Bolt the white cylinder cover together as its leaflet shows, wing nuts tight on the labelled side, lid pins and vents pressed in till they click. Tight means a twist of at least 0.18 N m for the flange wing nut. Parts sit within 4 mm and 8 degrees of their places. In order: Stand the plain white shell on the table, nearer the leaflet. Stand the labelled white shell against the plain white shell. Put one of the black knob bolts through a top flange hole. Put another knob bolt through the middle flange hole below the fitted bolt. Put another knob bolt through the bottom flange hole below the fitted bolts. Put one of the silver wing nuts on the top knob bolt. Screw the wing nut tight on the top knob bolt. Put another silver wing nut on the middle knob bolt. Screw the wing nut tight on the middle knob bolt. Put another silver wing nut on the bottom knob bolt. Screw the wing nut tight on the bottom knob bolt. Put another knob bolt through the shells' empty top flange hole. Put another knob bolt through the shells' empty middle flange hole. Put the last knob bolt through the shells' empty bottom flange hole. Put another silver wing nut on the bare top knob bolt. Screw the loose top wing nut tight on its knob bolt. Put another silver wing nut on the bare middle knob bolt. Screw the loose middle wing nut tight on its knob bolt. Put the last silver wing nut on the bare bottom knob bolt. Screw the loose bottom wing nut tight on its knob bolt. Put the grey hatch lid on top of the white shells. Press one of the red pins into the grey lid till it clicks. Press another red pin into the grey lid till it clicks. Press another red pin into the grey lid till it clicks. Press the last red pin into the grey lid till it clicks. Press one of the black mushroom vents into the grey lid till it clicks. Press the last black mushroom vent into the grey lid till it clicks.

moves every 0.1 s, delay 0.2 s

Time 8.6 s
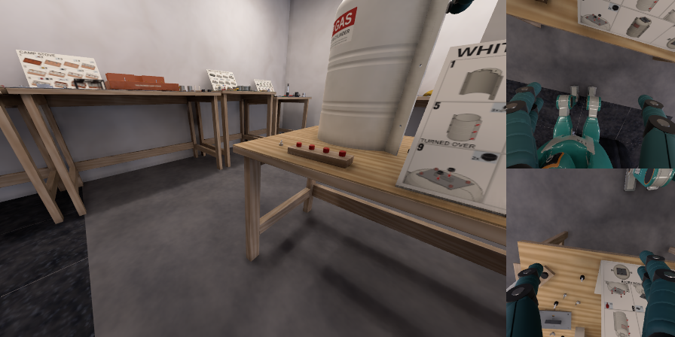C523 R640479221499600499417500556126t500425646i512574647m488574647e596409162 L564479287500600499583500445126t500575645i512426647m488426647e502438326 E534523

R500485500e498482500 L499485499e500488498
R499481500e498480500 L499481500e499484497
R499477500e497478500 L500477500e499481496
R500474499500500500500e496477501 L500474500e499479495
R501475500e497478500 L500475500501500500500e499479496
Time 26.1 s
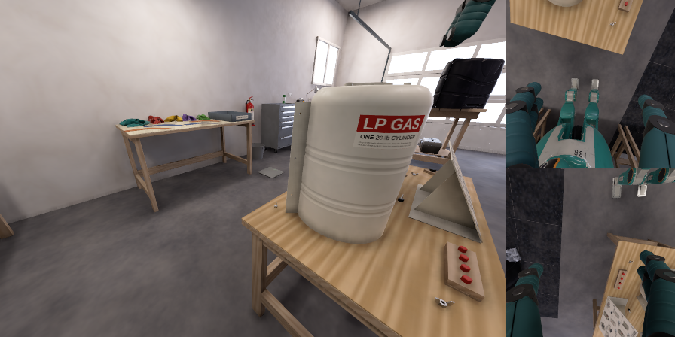C523 R636487216499600500417500556126t500425646i512574647m488574647e589416160 L561488282500600500583500445126t500575645i512426647m488426647e489445299 E534523

B501536476
B501536475
B501536475
B501537475
B502538475
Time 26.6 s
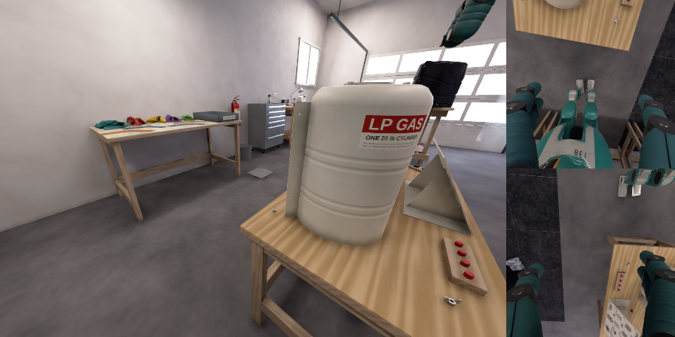C523 R636487216499600500417500556126t500425646i512574647m488574647e589416160 L561488282500600500583500445126t500575645i512426647m488426647e489445299 E534523

B502538474
B501538474
B501539474
B502539473
B502539473
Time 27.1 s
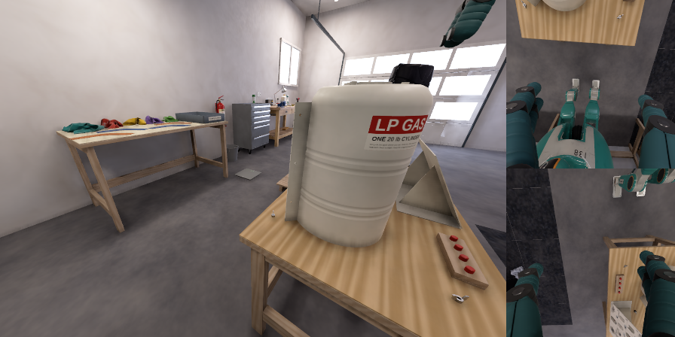C523 R636487216499600500417500556126t500425646i512574647m488574647e589416159 L561488282500600500583500445126t500575645i512426647m488426647e489445299 E534523

B502540473
B501540473
B501540472
B502541472
B502541473
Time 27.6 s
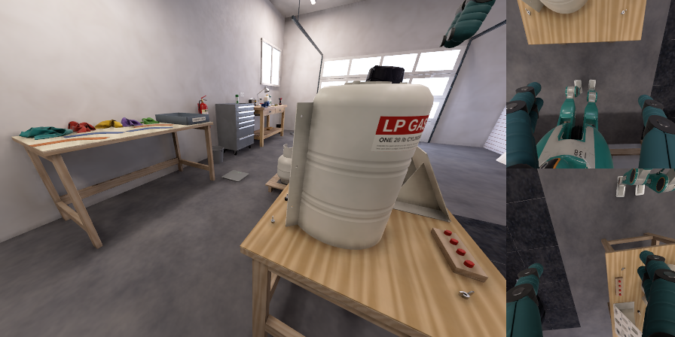C523 R636487216499600500417500556126t500425646i512574647m488574647e589416159 L561488282500600500583500445126t500575645i512426647m488426647e489445299 E534523

B501541473
B501541472
B502540472
B502540472
B502541472
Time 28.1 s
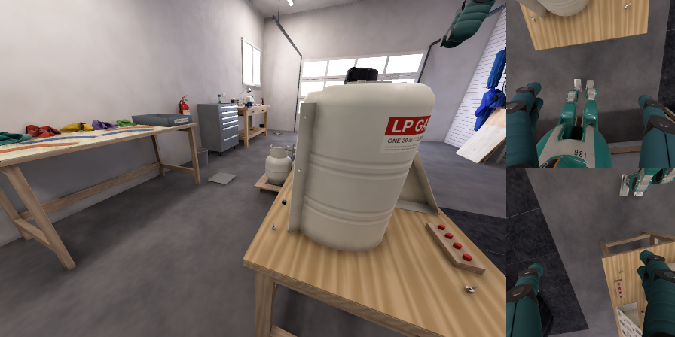C523 R636487216499600500417500556126t500425646i512574647m488574647e589416159 L561488282500600500583500445126t500575645i512426647m488426647e489445299 E534523

B502541473
B501540473
B501540473
B501540473
B502540473
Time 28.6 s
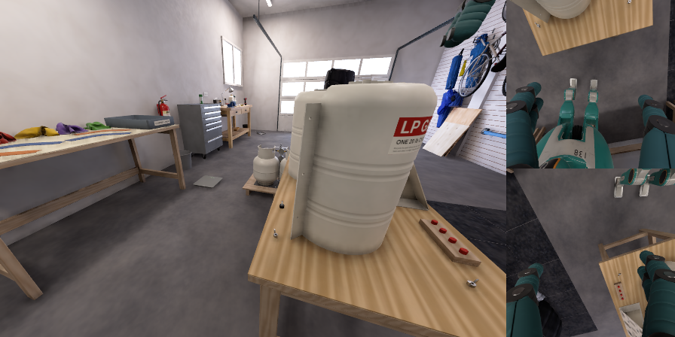C523 R636487216499600500417500556126t500425646i512574647m488574647e589416159 L561488282500600500583500445126t500575645i512426647m488426647e489445299 E534523

B502539473
B502539473
B501538474
B501538474
B501538475
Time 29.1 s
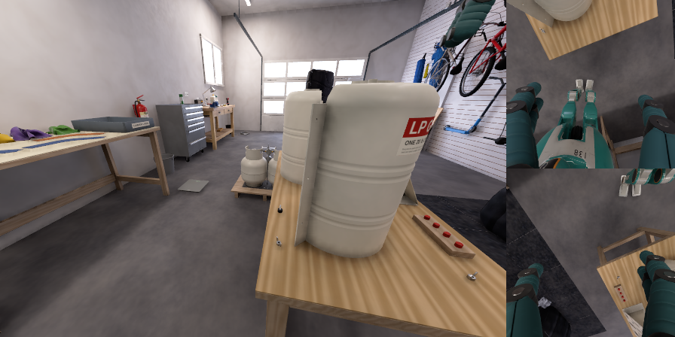C523 R636487216499600500417500556126t500425646i512574647m488574647e589416159 L561488282500600500583500445126t500575645i512426647m488426647e489445299 E534523

B502538475
B502537475
B501536475
B501535475
B501535476
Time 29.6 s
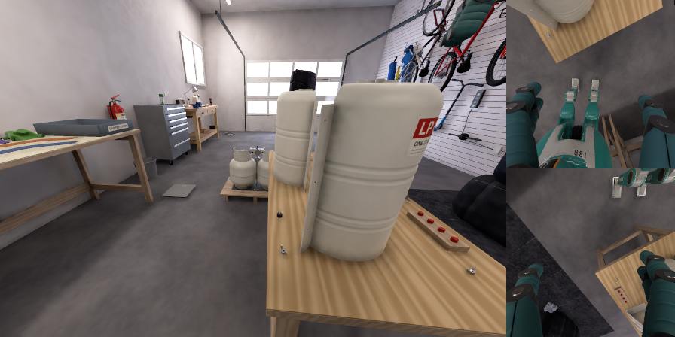C523 R636487216499600500417500556126t500425646i512574647m488574647e590416159 L561488282500600500583500445126t500575645i512426647m488426647e489445299 E534523

B501534477
B501534478
B501533478
B501532478
B501531479
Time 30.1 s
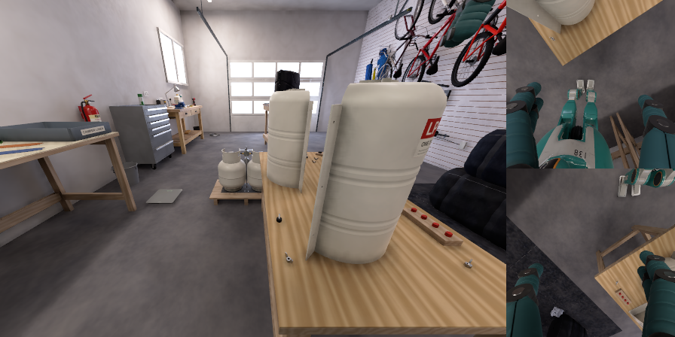C523 R636487216499600500417500556126t500425646i512574647m488574647e589416160 L561488282500600500583500445126t500575645i512426647m488426647e489445299 E534523

B501530479
B501529480
B501529481
B501528481
B501526482
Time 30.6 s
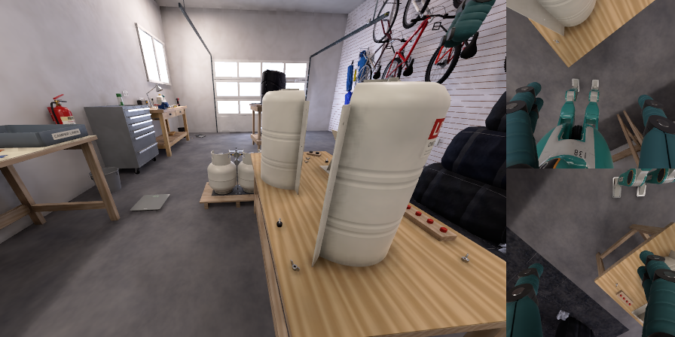C523 R636487216499600500417500556126t500425646i512574647m488574647e589416160 L561488282500600500583500445126t500575645i512426647m488426647e489445299 E534523

B501526483
B501525483
B501523484
B501522485
B500522485
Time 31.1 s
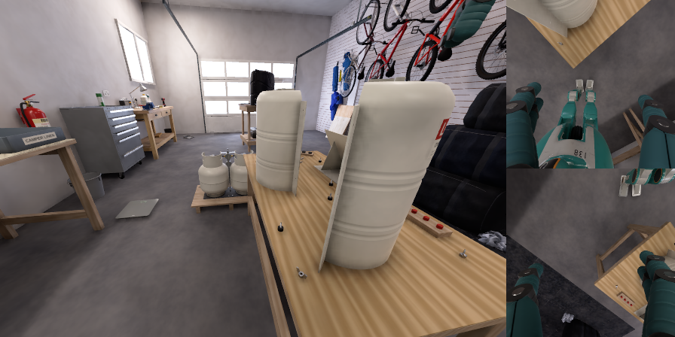C523 R636487216499600500417500556126t500425646i512574647m488574647e589416160 L561488282500600500583500445126t500575645i512426647m488426647e489445299 E534523

B500521486
B501519487
B501518488
B500517488
B500516489
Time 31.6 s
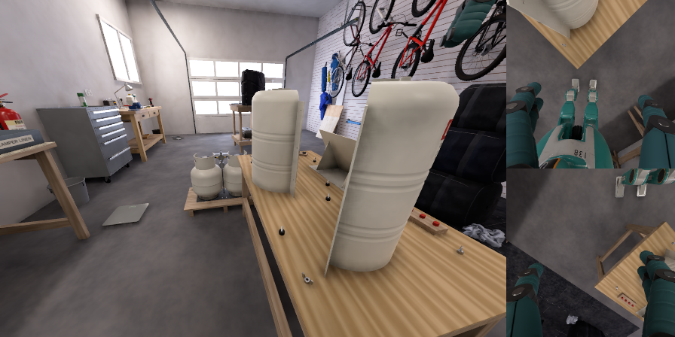C523 R636487216499600500417500556126t500425646i512574647m488574647e590416160 L561488282500600500583500445126t500575645i512426647m488426647e490445299 E534523

B500515490
B500514491
B501512492
B501511492
B500510493
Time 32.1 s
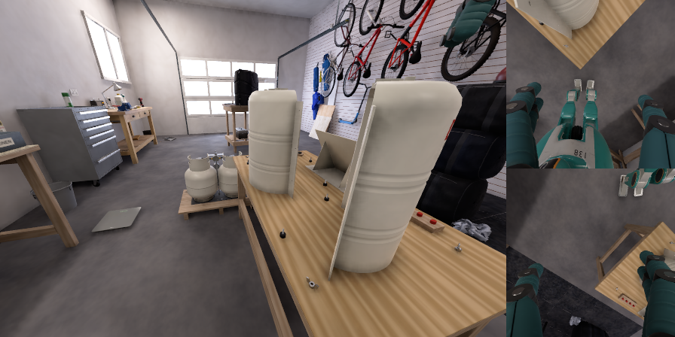C523 R636487216499600500417500556126t500425646i512574647m488574647e589416160 L561488282500600500583500445126t500575645i512426647m488426647e489445299 E534523

B500508494
B500507495
B500506496
B500505497
B500504498
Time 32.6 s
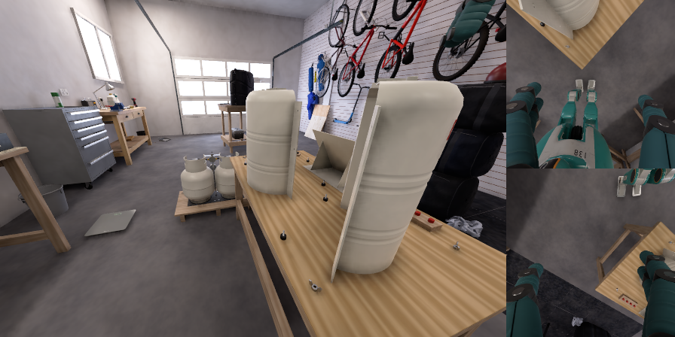C523 R636487216499600500417500556126t500425646i512574647m488574647e589416160 L561488282500600500583500445126t500575645i512426647m488426647e489445299 E534523

B500502498
hold
hold
hold
hold
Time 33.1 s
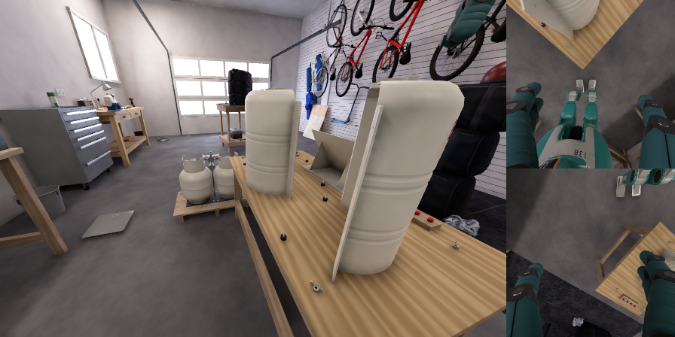C523 R636487216499600500417500556126t500425646i512574647m488574647e589416160 L561488282500600500583500445126t500575645i512426647m488426647e489445299 E534523

hold
E495501
E474505
E444511
E418516
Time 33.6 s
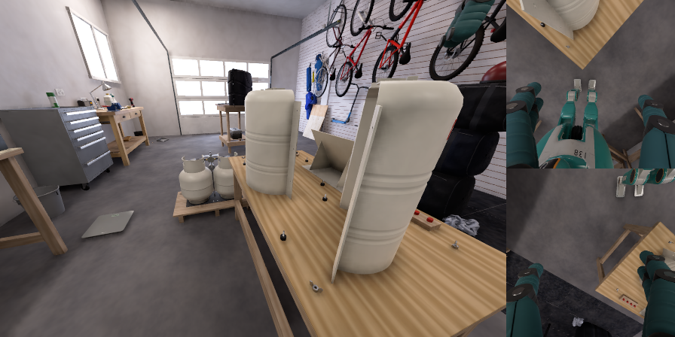C523 R636487216499600500417500556126t500425646i512574647m488574647e590416160 L560488282500600500583500445126t500575645i512426647m488426647e489445299 E534523

E410518
E424515
hold
hold
hold
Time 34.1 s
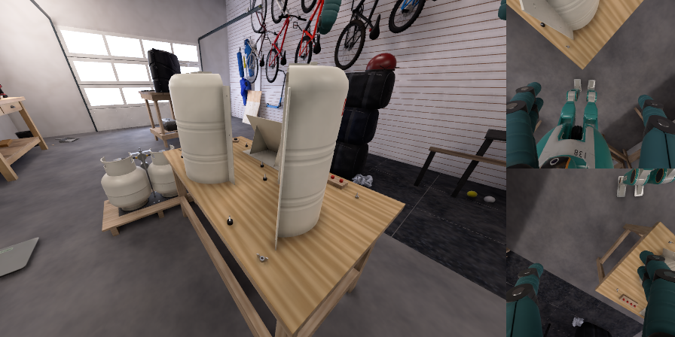C527 R630485267499600499402500521126t500425646i512574647m488574647e607414198 L535486301500600500598500480126t500575645i512426647m488426647e462443289 E512527

hold
hold
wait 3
B500501499
B501503498
B502505497
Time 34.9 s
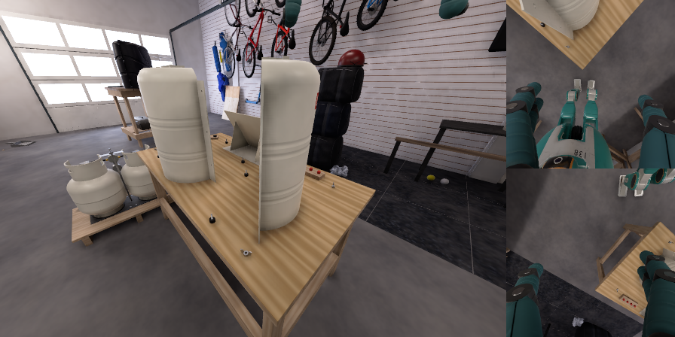C528 R626485277500600499401500514126t500425646i512574647m488574647e609414206 L529485303500600500599500487126t500575645i512426647m488426647e457442286 E508528

B503508497
B503510496
B503512494
B504513493
B505515492
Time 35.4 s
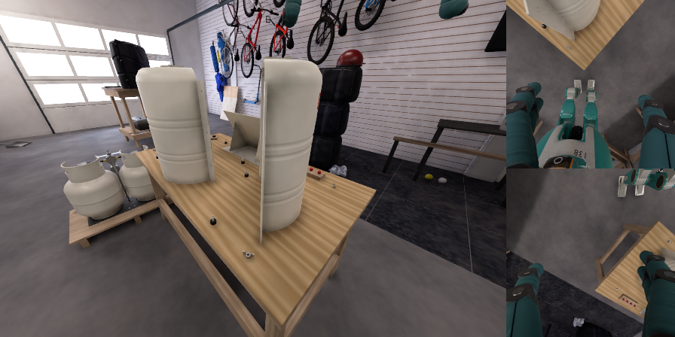C528 R626485277499600499401500514126t500425646i512574647m488574647e609414206 L529485303500600500599500487126t500575645i512426647m488426647e458442286 E508528

B506517492
B506519491
B507520490
B507522489
B508524488
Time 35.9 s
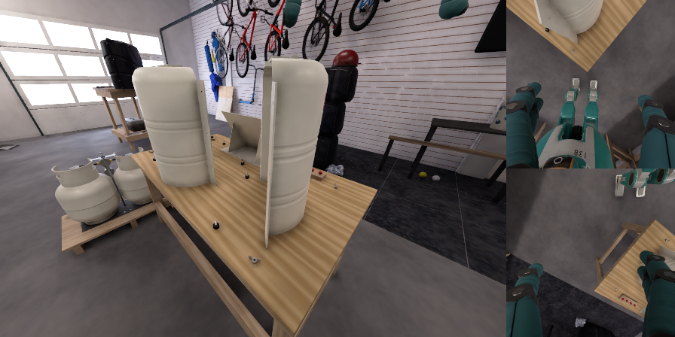C528 R626485277499600499401500514126t500425646i512574647m488574647e610414206 L529485303500600500599500487126t500575645i512426647m488426647e458442286 E508528

B509525487
B509527486
B509529486
B510530485
B510531485
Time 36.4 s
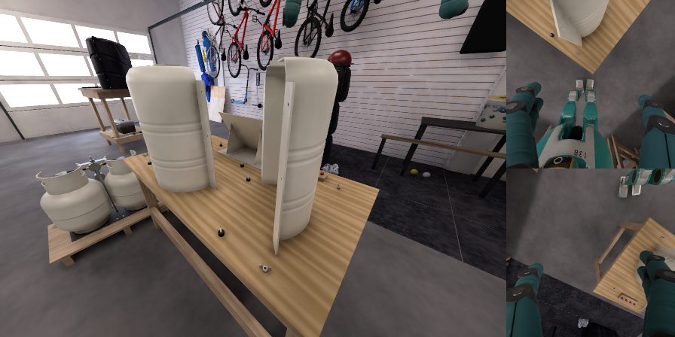C528 R626485277499600499401500514126t500425646i512574647m488574647e610414206 L529485303500600500599500487126t500575645i512426647m488426647e458442285 E508528

B511532484
B511533483
B512535482
B512536482
B512536482
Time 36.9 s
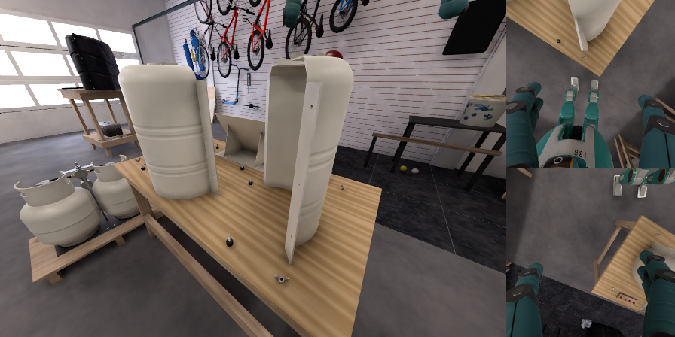C528 R626485277499600499401499514126t500425646i512574647m488574647e610414206 L529485303500600500599500487126t500575645i512426647m488426647e459442285 E508528

B512537482
B513538481
B513538481
B513539481
B513540480
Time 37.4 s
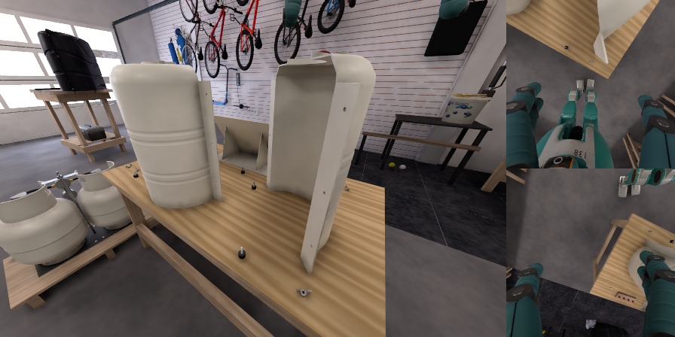C528 R626485277499600499401500514126t500425646i512574647m488574647e611414206 L529485303500600500599500487126t500575645i512426647m488426647e459442285 E508528

B514540480
B514539480
B513539480
B513539480
B513540480
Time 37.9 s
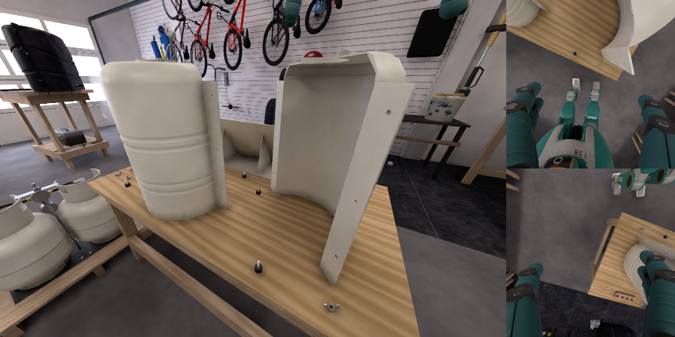C528 R626485277500600499401500514126t500425646i512574647m488574647e611414206 L529485303500600500599500487126t500575645i512426647m488426647e459442285 E508528

B513540480
B513539481
B513538481
B513538481
B513537481
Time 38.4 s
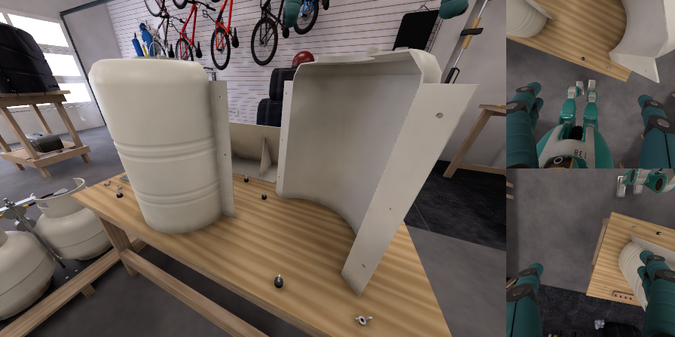C528 R626485277500600499401500514126t500425646i512574647m488574647e611414205 L529485303500600500599500487126t500575645i512426647m488426647e459442285 E508528

B512536482
B512536482
B512534483
B511533484
B511532484
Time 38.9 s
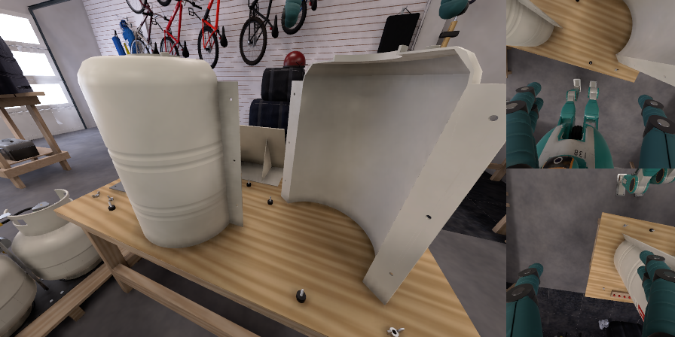C528 R626485277500600499401500514126t500425646i512574647m488574647e611414206 L529485303500600500599500487126t500575645i512426647m488426647e459442285 E508528

B510532484
B510530485
B510528486
B509527486
B508526487
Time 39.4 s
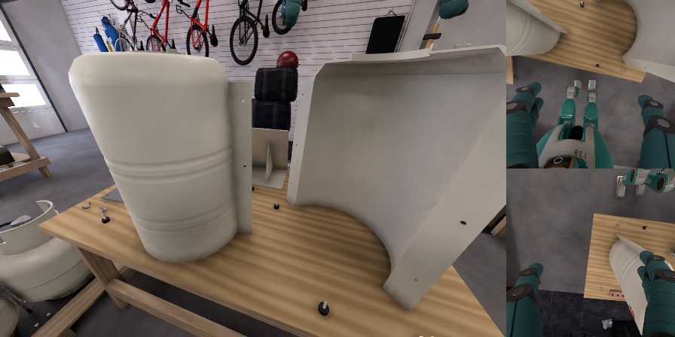C528 R626485277500600499401500514126t500425646i512574647m488574647e611414206 L529485303500600500599500487126t500575645i512426647m488426647e459442285 E508528

B508525488
B508523489
B507521489
B506519490
B505517492
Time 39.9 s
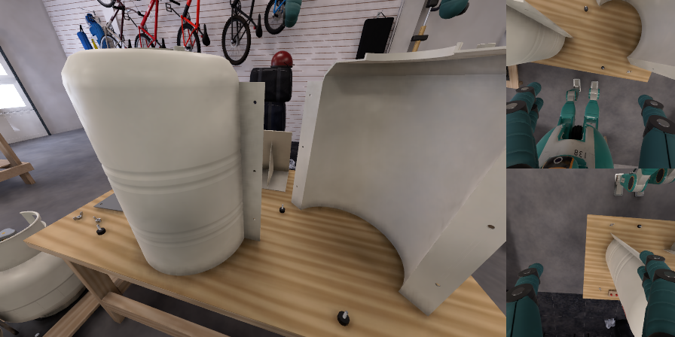C528 R626485277500600499401500514126t500425646i512574647m488574647e610414206 L529485303500600500599500487126t500575645i512426647m488426647e458442286 E508528

B505515493
B505513493
B504512494
B503510495
B502508496
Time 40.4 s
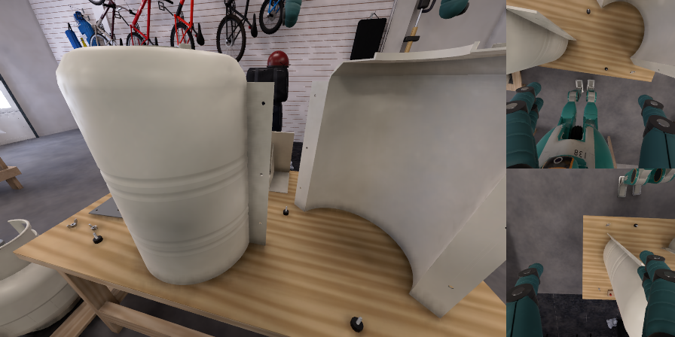C528 R626485277500600499401500514126t500425646i512574647m488574647e610414206 L529485303500600500599500487126t500575645i512426647m488426647e458442286 E508528

B502505497
B501503498
hold
hold
hold
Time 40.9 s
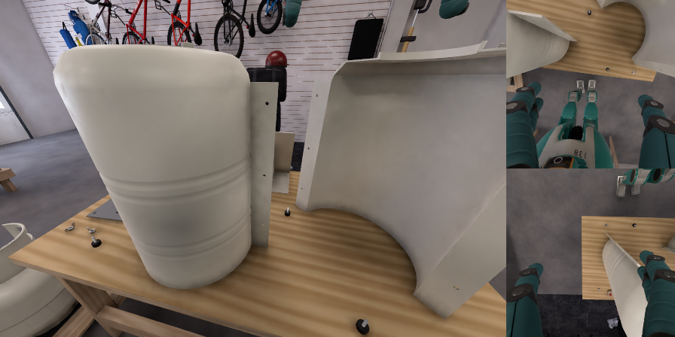C528 R626485277500600499401500514126t500425646i512574647m488574647e609414206 L529485303500600500599500487126t500575645i512426647m488426647e457442286 E508528

L496497501500503500500t500493500i500507500m500507500
L491494503499506500500t500488500i500512500m500512500
L483490506499510499500t500489500i500511500m500511500
L476488508498515498500t500491500i500505500m500505500e477490501
L469487510498519498500t500495502i500504501m500504501e472489500
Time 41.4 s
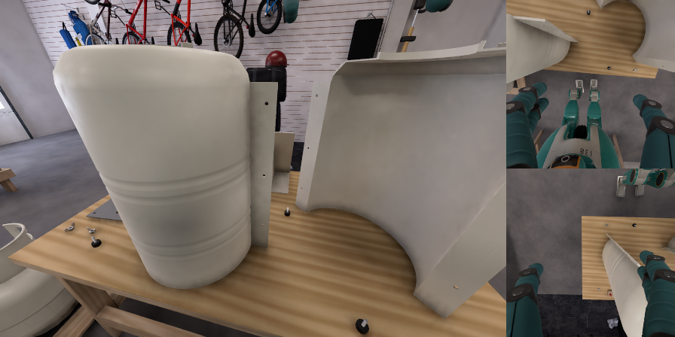C528 R626485277499600499401500514126t500425646i512574647m488574647e609414206 L526484304500600499598500481113t500566646i512436647m488436647e456442287 E508528

L465487512497523499500t500504500i500502500m500502500e470491499
L463490513497524499500t500501499i500503499m500503499e470493499
L462492513497524498500t500499498i500502499m500502499e471498500
L463494513497525498500t500497500i500501500m500501500e472496498
L463496513497525498500t500484501i500511501m500511501e474496497
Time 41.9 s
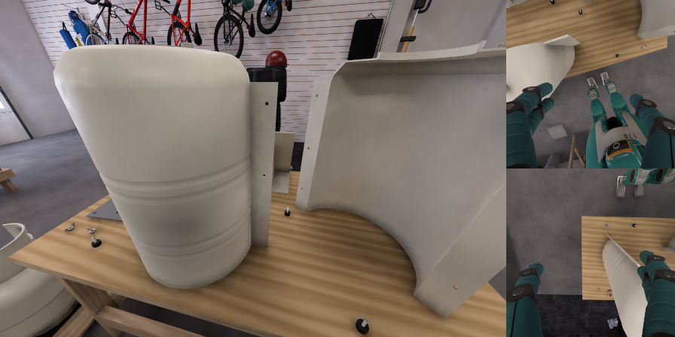C528 R626485277499600499401500514126t500425646i512574647m488574647e609414206 L508477310503600494583495444104t500562646i512442647m488442647e441437287 E508528

L462499513497525499500t500498500i500501500m500501500e476496496
L463499513497524499500t500502499i500498499m500498499e478496495
L463500513497524498500i500495499m500495499e480497495
L463502513497525498500i500497500m500497500e481499495
L463502513497525498500e483497494
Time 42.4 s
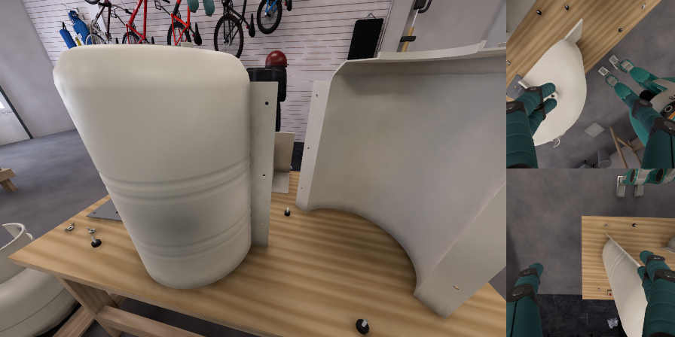C528 R626485277499600499401500514126t500425646i512574647m488574647e609414206 L487476317502599487548488413096t500558646i512444647m488444647e426435285 E508528

L462505513497525499500e485499496
L464504513497524499500e487498495
L465503512497524498500e488499496
L468503511498521498500
L473503509498517499500
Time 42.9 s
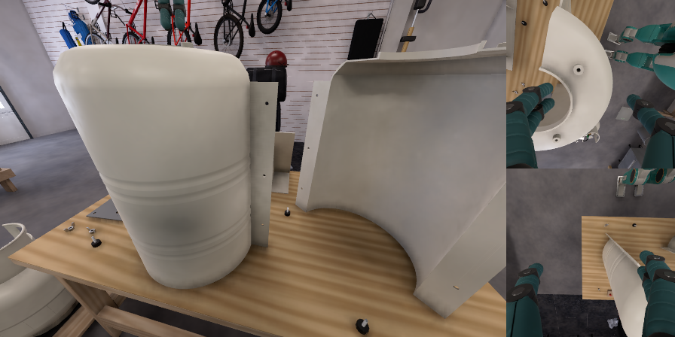C528 R626485277500600499401500514126t500425646i512574647m488574647e609414206 L466477324498598481503482402100t500559645i512442647m488442647e417435282 E508528

L482502506499513500500
L490501504500508500500
L495500502500504500500
hold
hold
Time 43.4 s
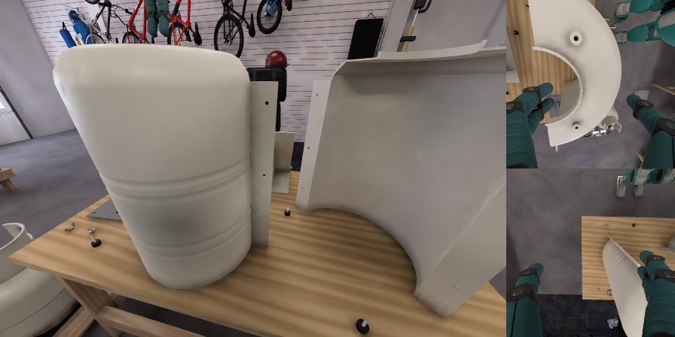C528 R626485277499600499401500514126t500425646i512574647m488574647e609414206 L455478328495598480478480405100t500559645i512442647m488442647e413436281 E508528

hold
hold
hold
L501501501
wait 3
Lt500499503i500517501m500517501
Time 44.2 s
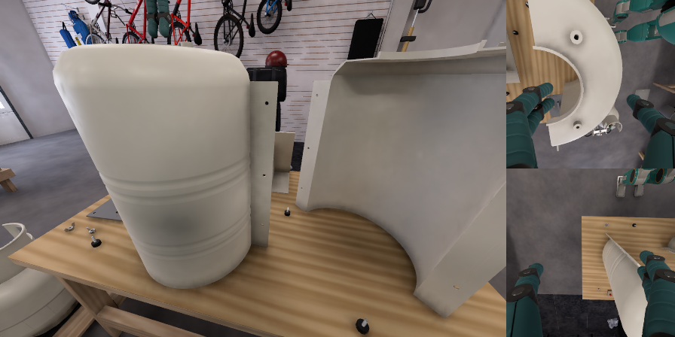C528 R626485277500600499401500514126t500425646i512574647m488574647e609414206 L455479328495598480478479405100t500559645i512442647m488442647e413437282 E508528

Lt500506500i500523501m500523501
Lt500514497i500523500m500523500
Lt500519494i500520499m500520499
Lt500515495
Lt500511496i500508499m500508499
Lt500509497
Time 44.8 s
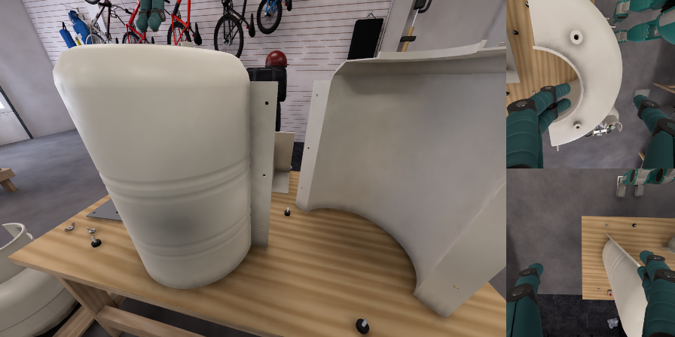C528 R626485277500600499401500514126t500425646i512574647m488574647e609414206 L455479328495598480478479405087t500572644i512468647m488468647e413437282 E508528

Lt500507497
Lt500507497
Lt500507497
Lt500506497
Lt500507496
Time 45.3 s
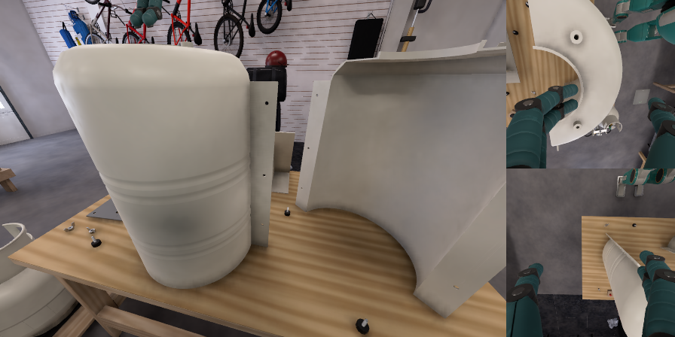C528 R626485277500600499401500514126t500425646i512574647m488574647e609414206 L455479328495598480478479405094t500587638i512475646m488475646e413437282 E508528

L500501500t500507495
L500504500t500507495
L499509500t500505496
L498515500
L498520500t500500499
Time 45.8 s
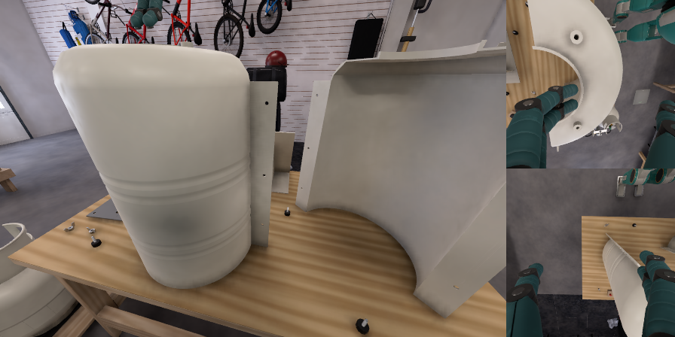C528 R626485277500600499401500514126t500425646i512574647m488574647e609414206 L455479328495598480478480405106t500598632i512475646m488475646e413437282 E508528

L498521501
L499520500
L500518500t500501500
L500516500t500500501
L500515500t500500501
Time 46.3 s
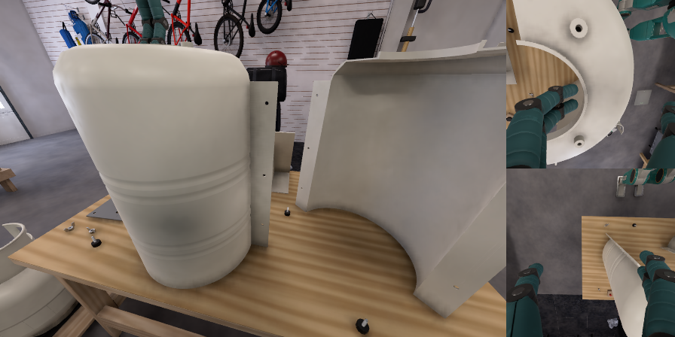C528 R626485277500600499401500514126t500425646i512574647m488574647e609414206 L455489328495598480478479405107t500599630i512475646m488475646e410441282 E508528

L500514500t500499501
L500511500
L500508500t500499500
hold
Lt500500499
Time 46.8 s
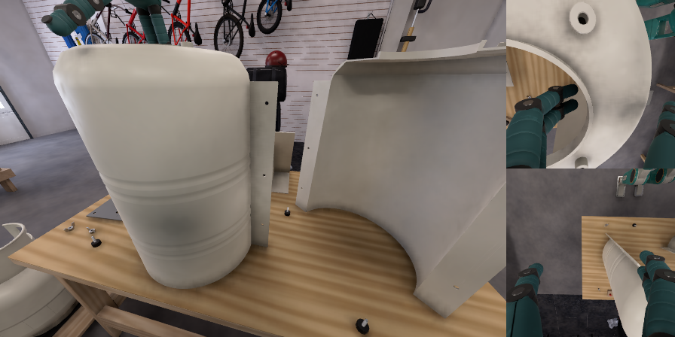C528 R626485277500600499401500514126t500425646i512574647m488574647e609414206 L455497328495598480478479405107t500600630i512475646m488475646e409445283 E508528

Lt500501499
hold
Li500509500m500509500
Lt500501500i500519494m500519494
Li500520493m500520493
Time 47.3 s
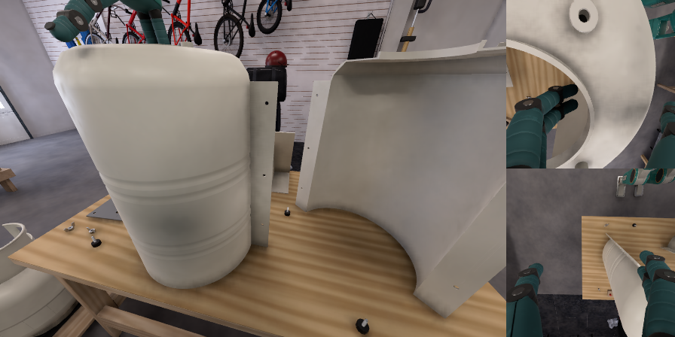C528 R626485277500600499401500514126t500425646i512574647m488574647e609414206 L454498328495598480478479405107t500600630i512476646m488476646e408445283 E508528

Li500520491m500520491
Lt500499501i500518489m500518489
Li500515490m500515490
Li500510492m500510492
Lt500499500i500505495m500505495
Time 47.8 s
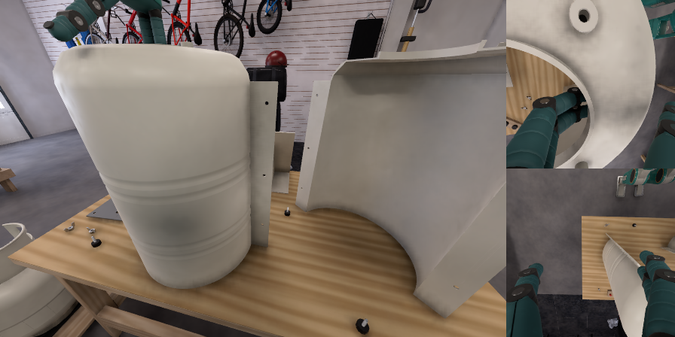C528 R626485277500600499401500514126t500425646i512574647m488574647e609414206 L454498328495598480478479405078t500600630i512505634m488505634e408445283 E508528

Lt500499500
Lt500498501
Lt500497502i500501499m500501499
hold
Li500502498m500502498
hold
L500498500i500502498m500503498
L500496500i500502498
